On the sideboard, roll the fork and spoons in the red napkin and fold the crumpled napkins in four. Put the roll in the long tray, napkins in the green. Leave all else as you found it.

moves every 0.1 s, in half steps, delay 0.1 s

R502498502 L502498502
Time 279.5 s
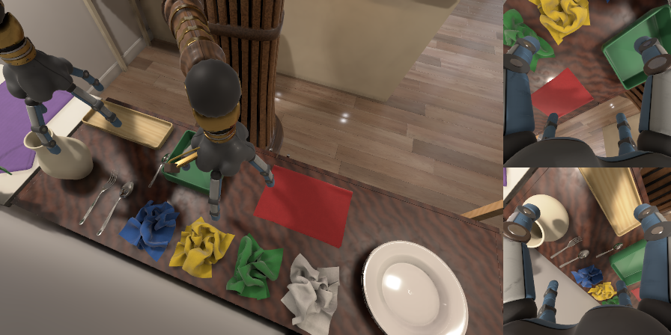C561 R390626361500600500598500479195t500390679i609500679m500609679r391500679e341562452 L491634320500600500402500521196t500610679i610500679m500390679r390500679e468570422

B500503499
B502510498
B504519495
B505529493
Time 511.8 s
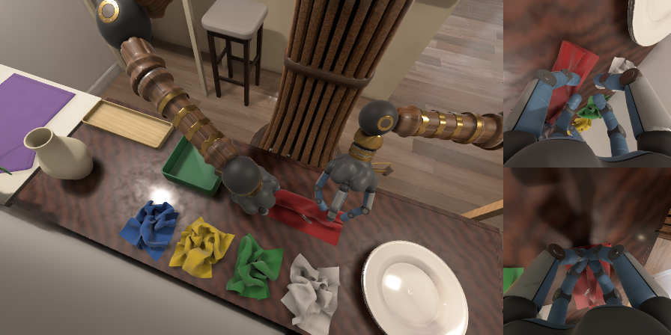C561 R516679322521596519593475527003t500490676i510500676m502512676r488499676e438578385 L567664306483583447581482445040t500530678i530500679m500470678r470500678e684605343

R500500502t500491503i509500503m498507503r493501503 L498490484506510492500e493486481
Ri510500503m498508503r492501503 L495494481508512492500t500502500i502500500m500498500r498500500
R500496502t500494502m499507503r493501503 L495498481508514492500
R500492502t500496501i504500501r495501501 L495500481508514492500t500502500i502500500m500498500r498500500
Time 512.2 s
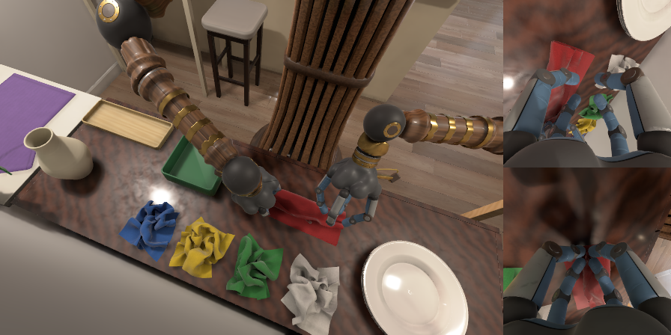C561 R516679322521596519593475527018t500481678i518500678m500519678r482500678e438578385 L567662302483587453575480437044t500532678i532500679m500469678r469500678e683601338

R499486502t500497500i503500500m500503500r497500500 L495500479508514492500
R498482500t500498500r498500500 L495498479508514492500t500502500i502500500m500498500r498500500
R496480499t500496500i504500500m500504500r496500500 L495498481510514491500
R496478499t500497500m500503500r497500500 L497498480508514492500i502500500m500498500r498500500
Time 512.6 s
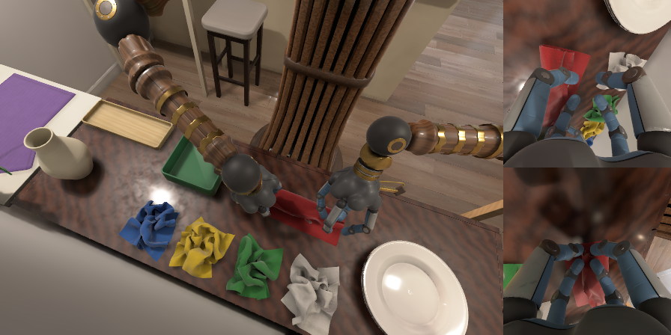C561 R515676322521596519593475527025t500478679i522500679m500522679r478500679e437577385 L566663297484591461566480428048t500534678i534500679m500467678r467500678e681596331

R497478497t500495500i506500500m500506500r495500500 L495500479508514492500
R499478494497500503500t500498500i503500500m500503500r497500500e498484490 L495500479508514492500t500502500i502500500m500498500r498500500
R499478488488498509500t500495500i506500500m500506500r494500500e495474487 L495498479508514492500
R499478480479496515500t500498500i503500500m500503500r497500500 L497498478508514492500t500502500i502500500m500498500r498500500
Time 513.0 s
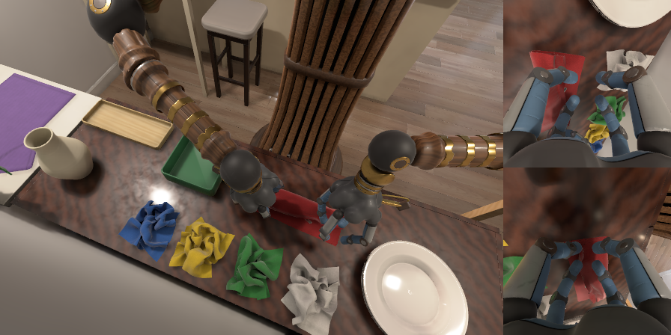C561 R515671320519597517593477527034t500473679i527500679m500527679r473500679e436574384 L565663292487594469557481420052t500536678i535500679m500465678r465500678e678590324

R501480477475496518500t500494500i506500500m500506500r494500500 L497500480508512492500
R500482475475496518500t500497500i503500500m500503500r497500500 L495500481508512492500t500502500i502500500m500498500r498500500
R502482473475496518500t500494500i506500500m500506500r494500500 L495500481508512492500
R502482473475496518500t500498500i503500500m500503500r497500500 L496498482507512494500m500498500r498500500
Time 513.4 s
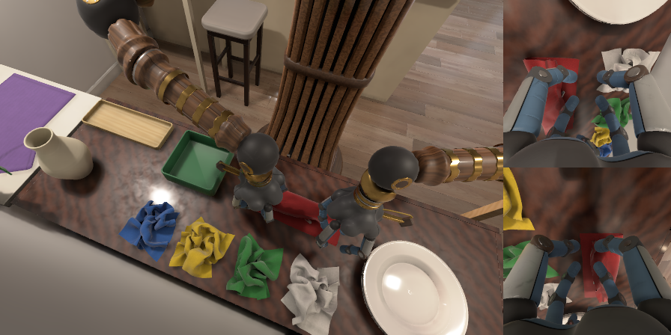C561 R514667314505600499594495533045t500468679i532500679m500532679r468500679e435568381 L564663287490597477547484413055t500538678i537500679m500463678r463500678e674585318

R501484477479496515500t500495500i505500500m500505500r495500500 L497498486505510495500i501500500
R502486481482496512500t500497500m500503500r497500500 L498498490503506495500
R501490487486496509500t500497500i504500500m500504500r496500500 L497498497501504498500
R499494494491498506500t500498500m500502500 L500500500502502500500
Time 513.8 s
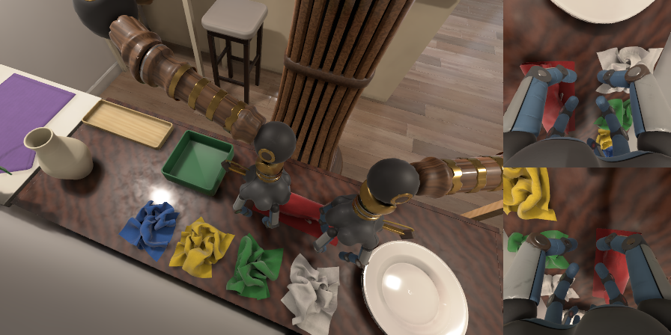C561 R514664308495599484593511535054t500463679i537500679m500537679r463500679e437565377 L564664284493598481541485410058t500538678i538500679m500461678r461500679e671581314

L500498500
R499498502498500500500
L499498502
hold
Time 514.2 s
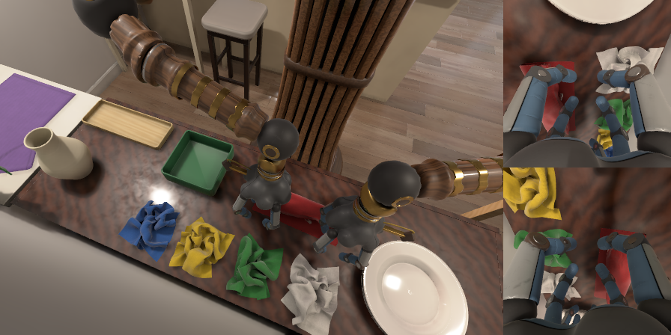C561 R514664307493598481592514536058t500461679i539500679m500538679r461500679e437564377 L564664284493598482540486410058t500538678i538500679m500461679r461500679e671581314

hold
hold
hold
L499498504
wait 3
R498504500502502500500 L500504500
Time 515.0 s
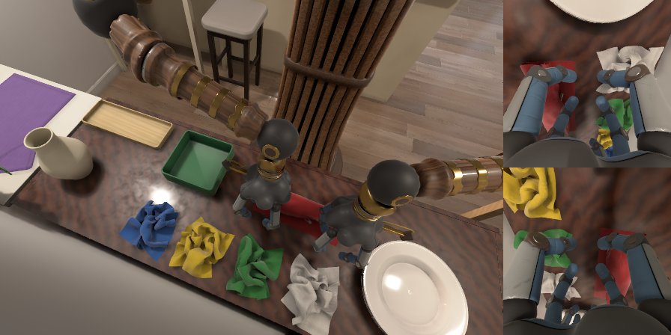C561 R514664307493598481592514536058t500461679i539500679m500538679r461500679e437564377 L563664284493598482540486410058t500538678i538500679m500461679r461500679e671581314

R496510499 L500508500502502500500
R495518497504504499500 L500514500503502497500
R495526495507508496500e512508491 L500522498505502497500
R494532493509508496500t500501500i499500500r501500500e515514492 L500532498507502496500
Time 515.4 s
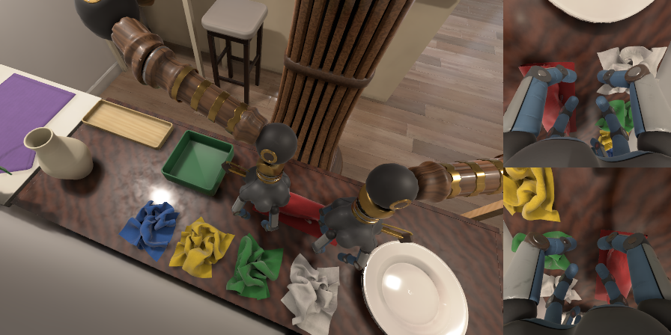C561 R513665306493598483593513535058t500461679i539500679m500538679r461500679e438566377 L563665284493598483540487409058t500538678i538500679m500461679r461500679e670581314

R495536495507506496500e517522494 L501536498507502496500
R498536499504504499500 L500534500506500499500
R499530502 L500528502
R501524506 L501526504500500500500
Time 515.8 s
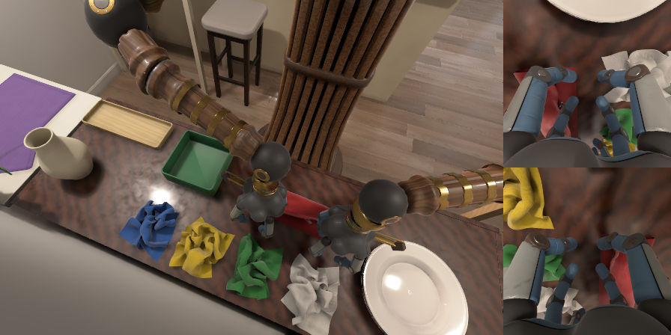C561 R512673305495599490595508530057t500462679i538500679m500538679r462500679e441569375 L564673283495599488538491408058t500538678i538500679m500461679r461500679e667584314

R504520509 L502524508
R503514512 L502518508
R503508512 L501510506
R502504510 L501504506
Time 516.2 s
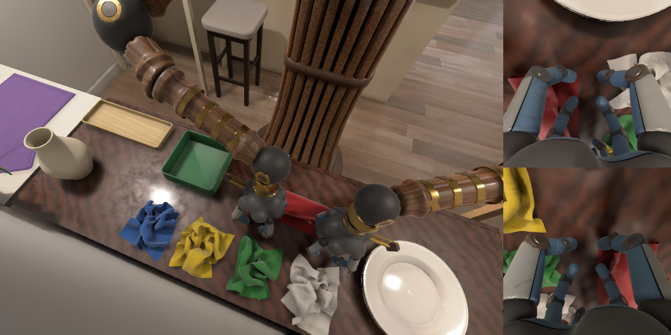C561 R513679306494599490595509530057t500462679i538500679m500538679r462500679e442572376 L564679284495599489538492408058t500538678i538500679m500461679r461500679e666586315

R501504506 L501502504
L500502502
hold
Ri501501501 Li501500501m501500501
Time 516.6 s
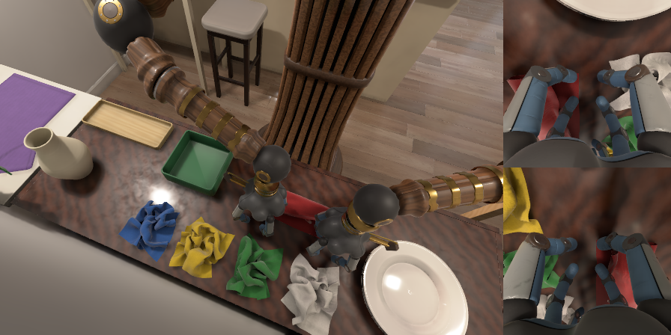C561 R513680307494599489595509530056t500462679i537499678m499538678r462500679e442573376 L564680284495599489538492408057t500538678i538500678m500462678r461500679e666587316

Rm501501501
hold
Ri502501501
Rt500501500i500501501m501499501r501500500 Lt500499500i500500501m501501500r502500500
R501502504t500503499i496501499m501496499r505500499 L499502502t500498500i496500499m500504499r504500499
R503504503t500502500i498501500m501499500r502500500 L499502504t500499500i498500500m500502500r501500500
R503504503t500502499i497501499m501497499r503500499 L499502506i498500500m500502500r501500500
R503502503t500505498i493500497m501492497r507500497 L499502506t500496499i494500498m501507498r507500498
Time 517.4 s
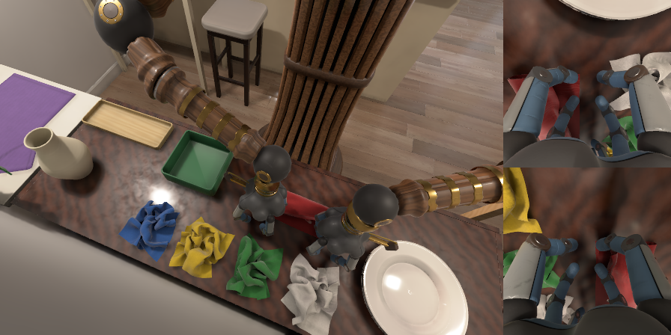C561 R513680307495599490595508530052t500464678i535500678m499536678r465500678e442573376 L564680285495599489538492408054t500537678i535500678m499464678r464500678e666587316

R503502503t500502501i499500501m501498501r502500501 Lt500497501i499499501m501502501r503500501
R503502503t500501500i498500500m501498500r502500500 L499502504t500498499i497499499m501503499r503500499
R503500503t500498501i503500502m500503502r498500502 L497502507t500500501i502499501m501499501r499500501
R503502503t500501500i502501501m500502501 Lt500498500i501500501
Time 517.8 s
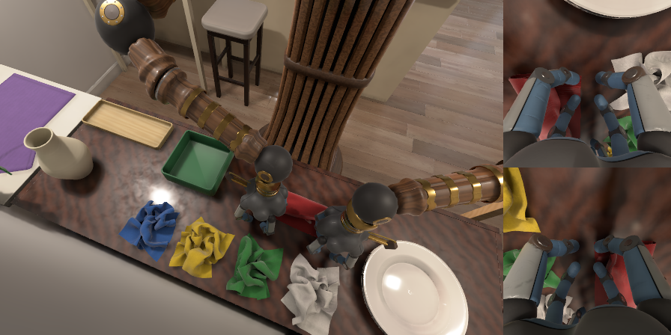C561 R514680307494599489595509530045t500467678i531500677m500531677r468500678e442573376 L564680285495599489538492408047t500534679i532501678m500468678r467500678e666587316

R505502505t500503500i498501500m500498500r504500499 L497502507t500497499i498500499m500503499r504500499
Rt500501500i501501501m500501501r502500500 L497502507t500499500i501499501m500499501r501500500
R505502503t500504501i499501502m500499502r504500501 L497502507t500496501i499499502m500501502r503500501
R505502503i499501502m501499502r503500501 L497502507t500497501m500501502r502500501
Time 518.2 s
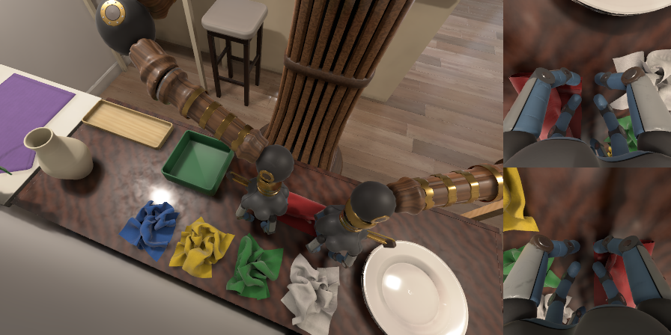C561 R515681308494599489595509530042t500468678i530499677m499530677r469500678e442574376 L563681286495599489538492408042t500532678i530501677m500470677r469500678e666587316

R505504503t500504500i498501501m501499501r504500500 L497502507t500496501i499499502m500502502r504500501
R505504503i500501500r504500498 L497504507t500495500i497499501m500503501r505500500
R505504503t500506497i495501498m501495498r509500496 L497504507i497499501
R505504503t500505500i498501501m500498501r504500500 L497504507t500496498i497499499m500503499r505500498
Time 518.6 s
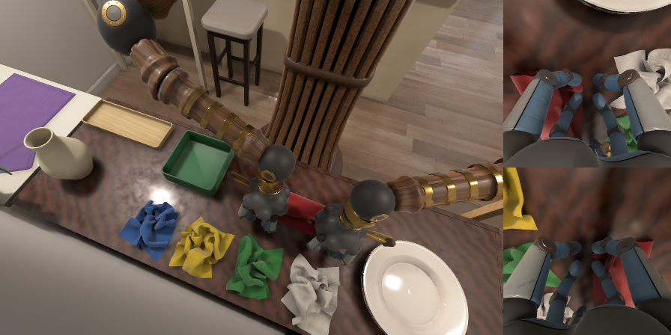C561 R516681308494599490595509530034t500472679i526499678m500526677r473500679e443574376 L563680287495599489538491408034t500527679i527501678m500474678r472500679e666588316

R505504503t500503501i499501502 L497504507t500498500i500499501m500500501r502500500
R503502503i500501502m500500502r499500502 L497504507t500498499i499499500m500501500r503500499
Rt500502499i499501500m500499500r503500499 Lt500494497i493499497m500507497r508500496
Rt500506497i494501498m501494498r510500496 Lt500501500i503499501m500498501r500499500
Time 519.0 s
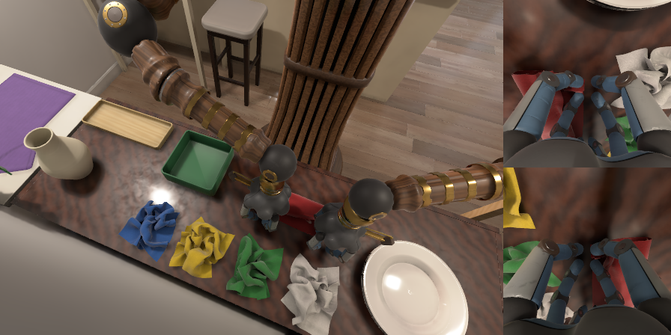C561 R516681308494599490595509530026t500477679i522499677m499522677r477500679e443574376 L563681288495599489538492408027t500524679i523501677m500477677r476500678e665588316

Rt500499500i502501502m501502502r499500500 Lt500497499i497499499m500503499r504500498
R500502502t500498501i504501503m501503503 L500500502t500494498i493500497m501508496r509500496
Ri506501504m501505504 Lt500490495i488500494m501513493r514500493
Ri506501504m501505504 Lt500504502i505500503m501496503r495500503
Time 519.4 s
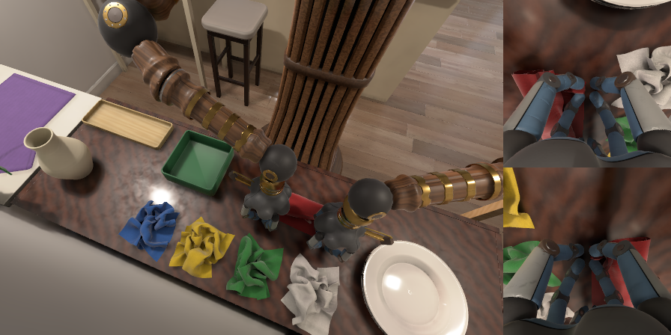C561 R517681308494599489595509530023t500478678i520499677m499520677r479500678e443574376 L562681288495599489538492408019t500519676i519500675m499481676r482500675e665588316

Rm501506504r499500501 Lt500508504i509500506m500490506
Ri507501503m501507503 Li511499506m501488506
Ri507501503m501508503 Lm500492504
Ri507501503 Lm500493503
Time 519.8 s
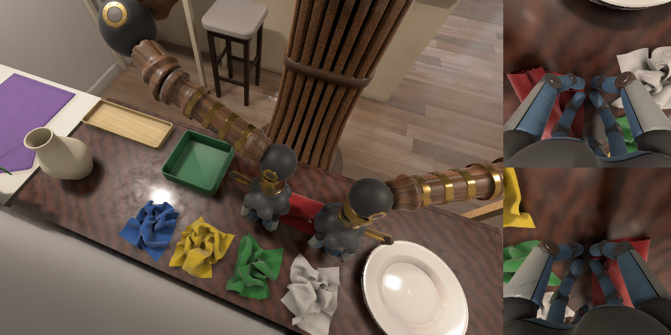C561 R517680308494599489595509530023t500477678i521500678m500520678r476500679e443574376 L562681288495599489538491408023t500523678i519500677m500480677r478500678e666588316

Ri508501503m501508503 Li507499503m500493503
Ri506501503m501506503r501500500 Lm500494503
Rt500501499i499500500m500499500r503500498 L499504504t500499500i501500501m500499501r501500500
R503506503t500505498i493500497m500493497r509500496 L499504506t500495498i494500498m500506498r507500497
R505506505t500501501i501500501m500501501r501500500 L498504509t500496500i498500501m500502501r503500500
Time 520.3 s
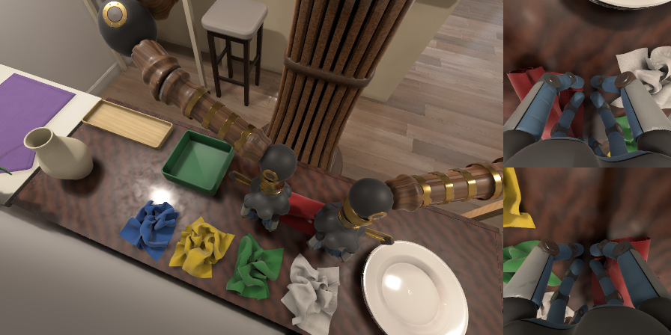C561 R517681308494599490595509530023t500478678i520500678m500520678r478500678e443574376 L562681288495599489538492408024t500523679i521501678m500479678r478500678e665588316

R505504503t500502500i497500499m500497499r503500499 L497504507t500497499i498499499m500502499r504500498
R503502503t500499501i502501502m500502502r498500502 L497502507t500500501i502499502m500498502r499500502
R505504503i503501502m500503502r499500501 L497502507i502499501m500498501r499500500
R505502503t500503499i499501500m501499500r503500499 L497502507t500497498i498499499m500502499r504500498
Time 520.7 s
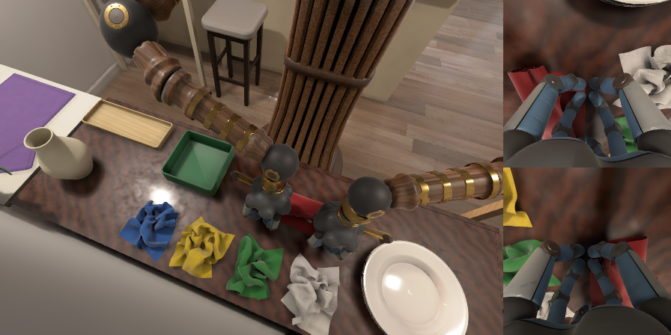C561 R518681309494599490595509530017t500480678i516499676m499516676r481500678e444575375 L562681289495599489538492408016t500519678i517501676m500483676r481500678e665588316

Rt500502501i502502503m501502503r501500501 L497502507t500498500i502499502m500498502r501500501
R502502501t500504501i500502503m501500503r503500501 Lt500496501i500499503m500500503r502500502
Rt500503500i500502502r503500501 L499500504r501500502
R500504502t500504498i497502499m500497499r506500497 Lt500500501i502499502m500498502r501500500
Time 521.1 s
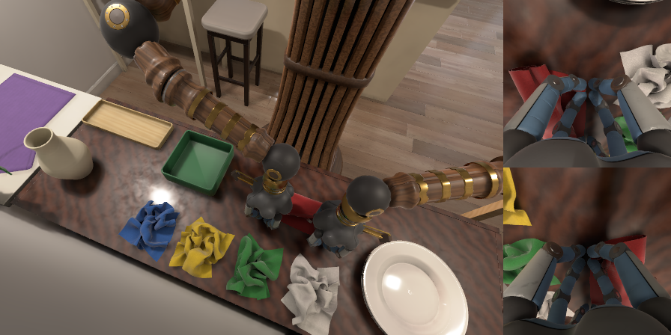C561 R518681309494599490595509530012t500483679i515498678m500514678r482500679e444575375 L562681289495599489538491408011t500516679i515501677m500485677r482500679e665588316

Rt500508496i491502495m500492495r511500494 Lt500496498i497499499m501503499r507500497
Rt500500501i501501500m500501500r501500499 Lt500498500i500499501m501500501r503500500
Rt500502499i496502498m501495498r505500498 Lt500497498i499499499m501502499r503500498
Rt500506496i490502494m501489494r510500494 Lt500493496i492499496m501508496r508500495
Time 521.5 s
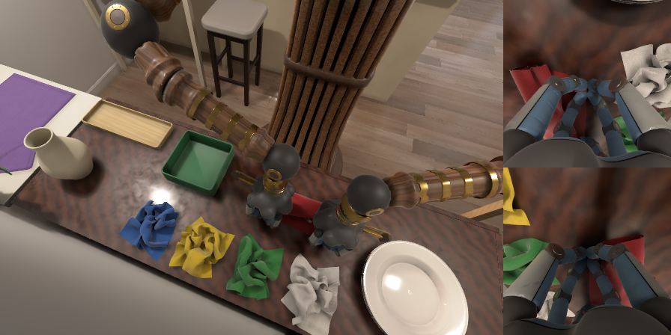C561 R518681309494599490595509530007t500486678i513498677m499513677r487500677e444575375 L562681290495599489538492408007t500514679i514502677m499487677r486500678e665589316

Rt500510494i486501492m501485492r514500492 Lt500500501i500498502m501500502r500500501
Rt500508495m501486492 Lt500499499i498498499m501502499r502500499
Ri487502493 Lt500494496i492498495m501508495r509500495
Rr512501493 Lt500500501i500498501m501499501r500500501
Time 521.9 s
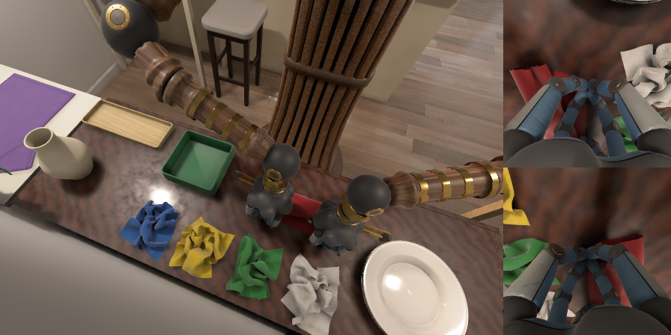C561 R518681309494599490595509530003t500488676i512498676m499511676r489499676e444575375 L562681290495599489538492408006t500513678i513502677m499488677r487500678e665588316

Lt500501501
Lt500501501i500497503m502498503
hold
Li501497502
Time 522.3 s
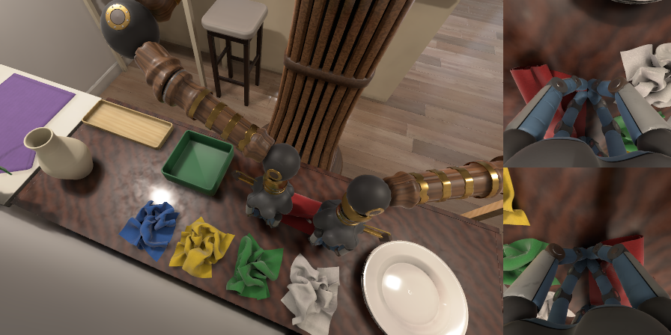C561 R518681309494599490595509530003t500488676i512498676m499511676r489499676e444575375 L562681290495599489538492408007t500514679i513501679m499487679r486501679e665588316

Lm503499501
Li501496501
Lm504499501
Li502496501
hold
hold
Li502495500m504498500
Lm505498500
hold
hold
Li501495501
hold
Lm505499501
hold
hold
hold
Li501494501
Lm506499501
hold
hold
hold
Lm506500500
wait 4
Li500493501
hold
Lm507500500
hold
Li501493500
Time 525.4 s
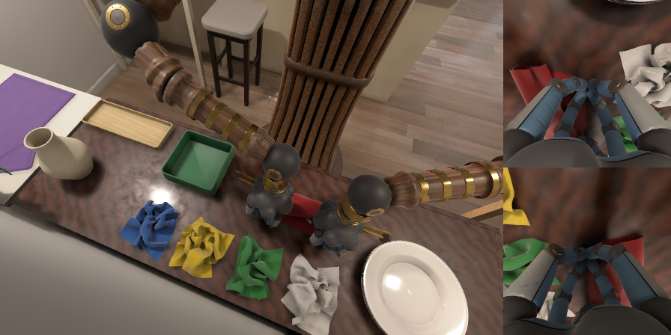C561 R518681309494599490595509530003t500488676i512498676m499511676r489499676e444575375 L562680289495599489538491408008t500514679i514500679m500486679r486500679e665588316

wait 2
Lm507501500
hold
Lm507501499
Li500493500
Li500494500m506502499r501500500
Rt500500503i505502503m501505503r499501504 Lt500495500i500498500m502501500r506500500
R498500500r499501504 Li500499500m501501500
Rt500502501r501501502 Lt500494500i500499500m501500500r507500499
Rt500506500r506500500 Lt500493499i500499500m501500500r509500500
Rt500507499r507500499 Lt500492499r510500499
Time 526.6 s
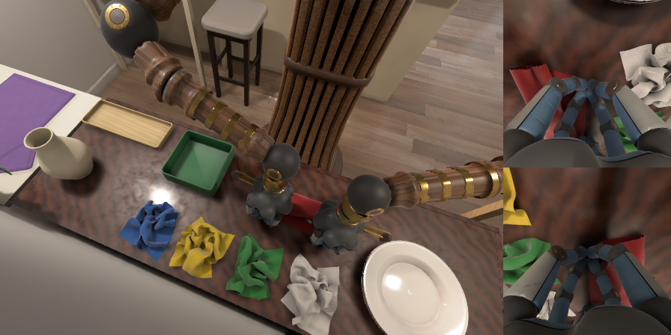C561 R518681309494599489595509530006t500487680i514499678m499513678r488500680e444575375 L562680289495599489538492408005t500511680i513501679m499487679r488500681e665588316

Rt500507499r508500501 Lt500490499
Rt500509499r509500499 Lt500490495i492500497m500508497r512501495
Rt500510498i498500499m500497499r509500497 Lt500486491i485500493m500515493r519501490
Rt500513493i489500495m500489495r515500493 Lt500482487i479500488m500521488r527502485
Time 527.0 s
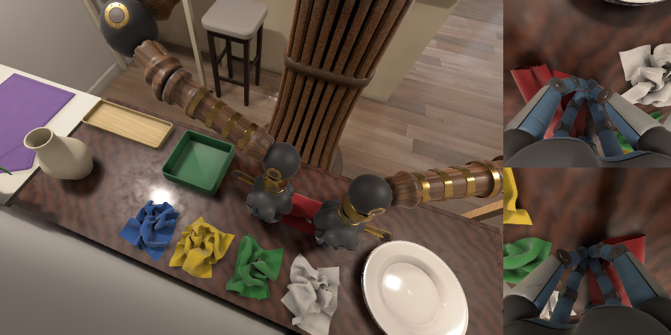C561 R518680309494599489595509530007t500489682i516500679m500516679r491500683e444574375 L562680289495599489538491408005t500509683i514500679m500485680r491498683e666588316

Rt500517489i483500491m500482491r523499488 Lt500481488m501521488
Rt500518488i482500490m500481489r526498486
hold
hold
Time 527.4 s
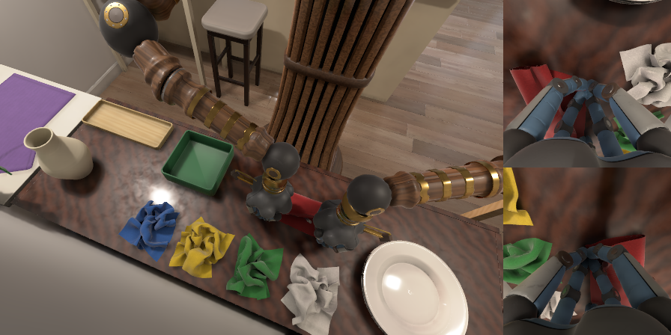C561 R518680309494599489595509530003t500490682i512499677m500513678r493501683e444574375 L562680289495599489538491408003t500510682i512502679m500488679r493499682e665588316

Rr525499486 Lt500481489
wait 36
Rt500516491i487501493m500486492r521499489
Rt500518489i485501491m500483490r524499486 L500504502
Ri484501491r525499486
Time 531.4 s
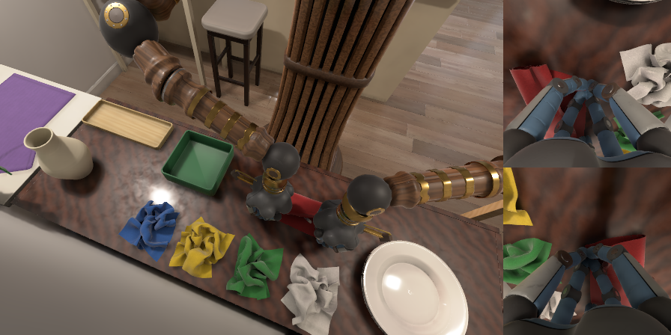C561 R518680309494599489595509530003t500490682i512499678m501513678r493501682e444574375 L562680289495599489538492408003t500510682i512502679m499488679r493499683e665588316

Rt500519489m499482490
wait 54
R503504503
R503502503 L501502504
R501500504 L501498504
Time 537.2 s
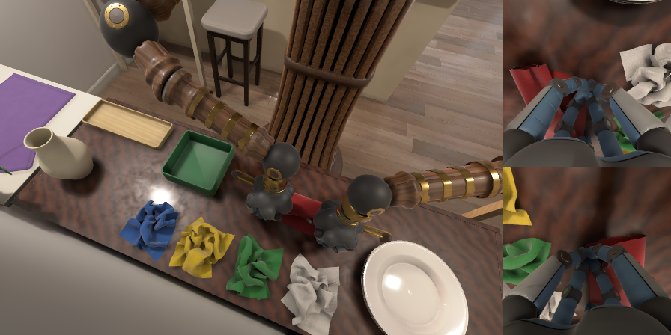C561 R518680309494599489595509530003t500490682i512498678m501512678r493501682e444574375 L562680290495599489538492408003t500510682i512502679m499488679r492499683e665588316

R501496504 L503494505
R501490506 L503488505
R501486506 L503484505
R501486506m499482489 L503484505
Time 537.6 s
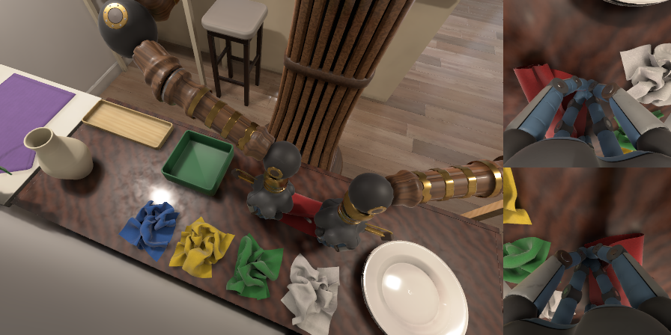C561 R519679310494599489595509530003t500490682i512498678m501513679r493502682e444574375 L562679290495599489538492408003t500510682i513502679m500487679r492499683e666588316

R501486506 L504484507
R501486506 L504486507
R501488506 L503486505
R502488508498500500500 L504486507498500500500
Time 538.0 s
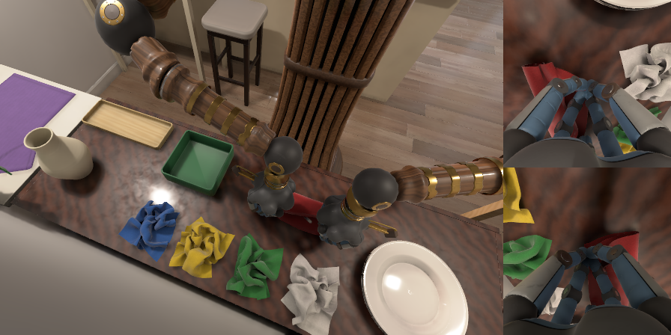C561 R519676310494599489595509530003t500490682i512498678m501513679r493502682e443573375 L563676291495599489538491408003t500510682i513502679m500487679r492499683e668587316

R502488510496500501500 L504486509496500501500
R500488510494500501500e496492499 L504486509494500501500
R500488510494500501500 L504486509494500501500
R500488510494500501500 L504488509496500501500
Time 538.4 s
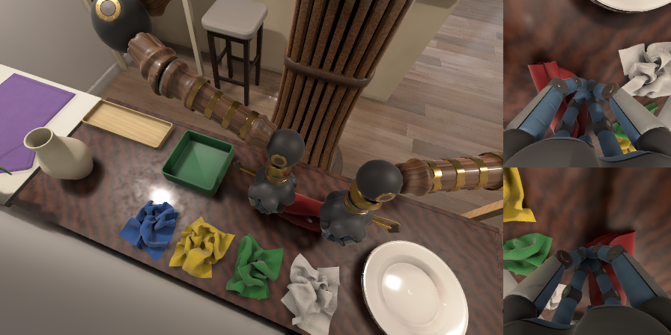C561 R519674312493599486595511530003t500490682i512498678m501513679r493502682e441572376 L564673293494599486538489408003t500510682i513502679m500487679r492499683e670586317

R502488510494500501500 L504488509496500501500
R500488510497500503500 L504488509494500501500
R500488510497500503500 L503486512495500503500
R502490508496500501500 L504488509497500503500
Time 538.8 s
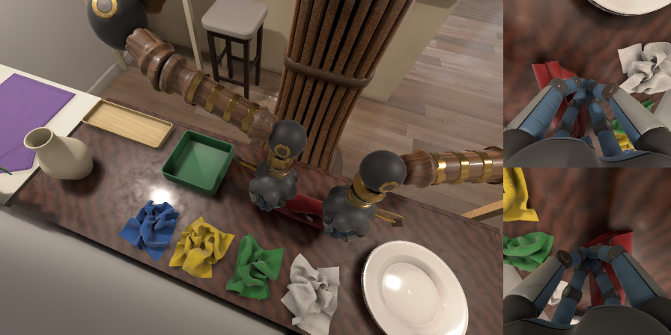C561 R519671314492598482595513529003t500490682i512498678m501513679r493502682e440571377 L565670294493598482538486409003t500510682i513502679m500487679r492499683e672586318

R502492508496500501500 L504492507496500501500
L501494506
R501498504
hold
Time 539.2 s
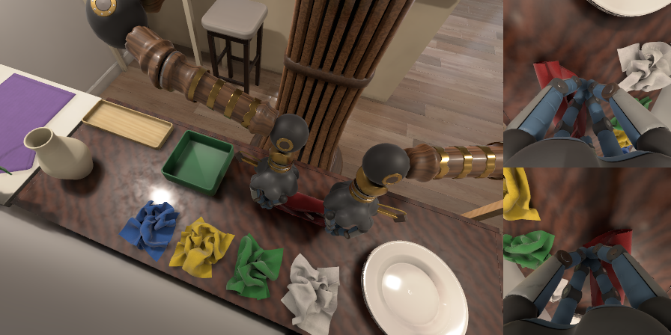C561 R520670314491598480595514529003t500490682i512498678m501513679r493502682e439570377 L566668295492598480539484409003t500510682i512502679m500487679r492499683e674585318

L500498502
hold
hold
hold
R499498502
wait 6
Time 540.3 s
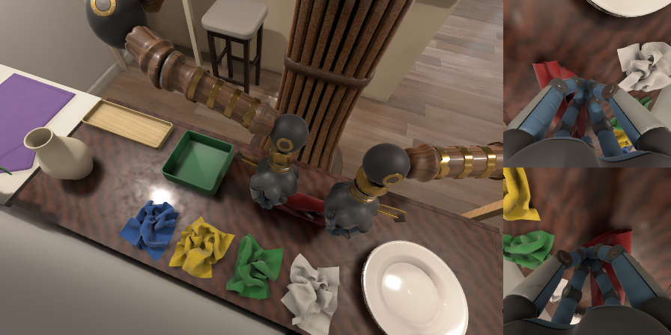C561 R520670315491598480595514529003t500490682i512498678m501513679r493502682e439570377 L566668295492598480539484409003t500510682i512502679m500487679r492499683e674585318

hold
hold
hold
hold
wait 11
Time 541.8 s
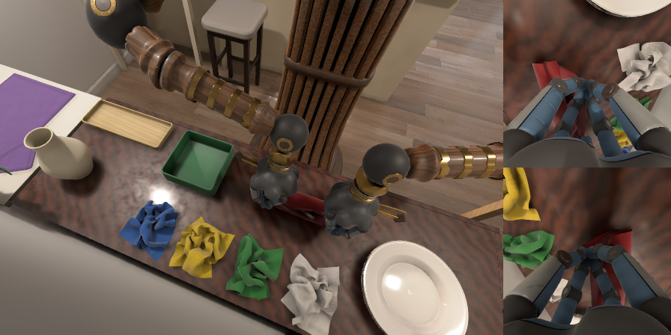C561 R520670315491598480595514529003t500490682i512498678m501513679r493502682e439570377 L566668295492598480539484409003t500510682i512502679m500487679r492499683e674585318

hold
hold
hold
hold
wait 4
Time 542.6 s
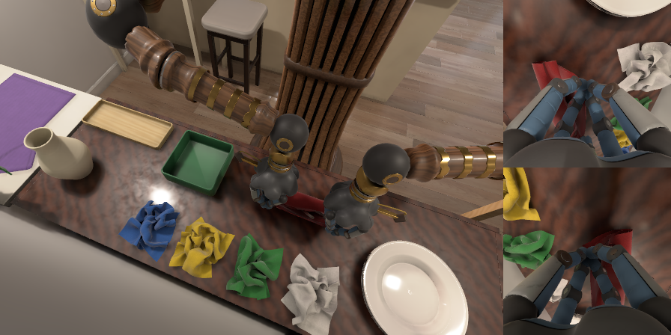C561 R520670315491598480595514529003t500490682i512498678m501513679r493502682e439570377 L566668295492598480539484409003t500510682i512502679m500487679r492499683e674585318

hold
hold
hold
hold
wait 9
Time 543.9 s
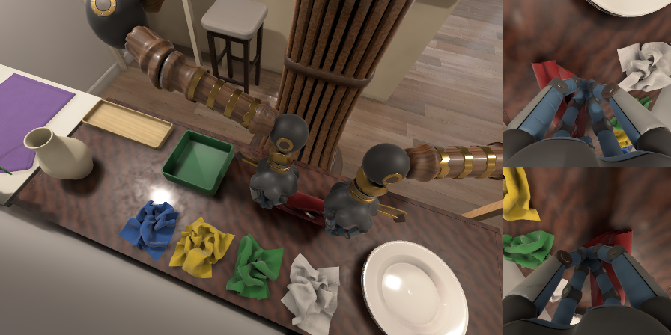C561 R520670315491598480595514529003t500490682i512498678m501513679r493502682e439570377 L566668295492598480539484409003t500510682i513502679m500487679r492499683e674585318

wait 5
R501498504498500500500 L499498504498500500500
L499496506
R502496508496500501500 L502496508496500501500
R502494510495500503500 L504494509495500503500
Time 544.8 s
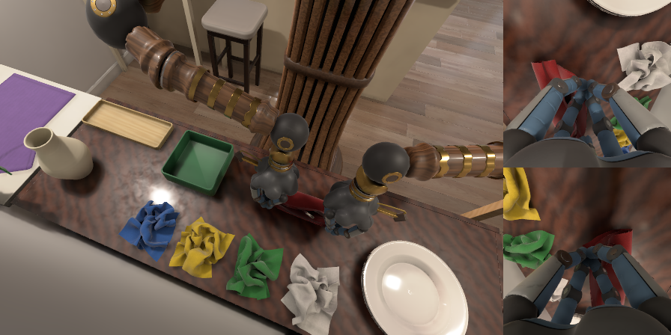C561 R520670315491598480595515529003t500490682i512498678m501513679r493502682e439570377 L566668295492597479539484409003t500510682i513502679m500487679r492499683e674585319

R503494512493500504500 L505494511493500504500
R503492514491500504500 L505494513492500502500
R504492516492500502500 L505494513492500502500
R503492514492500502500 L503492514493500504500
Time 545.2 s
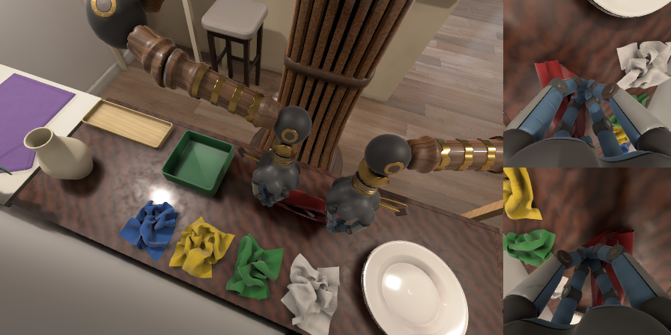C561 R520669316489596475594518528003t500490682i512498678m501513679r493502682e439571378 L567667297490596475539481410003t500510682i512502679m500487679r492499683e677586320

R503494512491500504500 L503494514493500504500
R503494514491500504500 L505494513490500502500
R505492513493500504500 L505494513490500502500
R503492514493500504500 L505494513493500504500
